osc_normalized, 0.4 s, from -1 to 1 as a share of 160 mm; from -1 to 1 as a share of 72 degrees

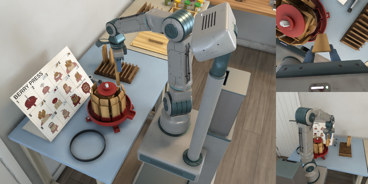R 409 -94 243, -5 7 -100, 57 -82 -8, 39. Base. Camera -96 795 1146, 28 -62 -73, -91 -40 0

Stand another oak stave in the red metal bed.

[-0.066, 0.185, -0.150, 0.006, 0.012, 0.393, 0.47, 0.000, 0.000, 0.000]
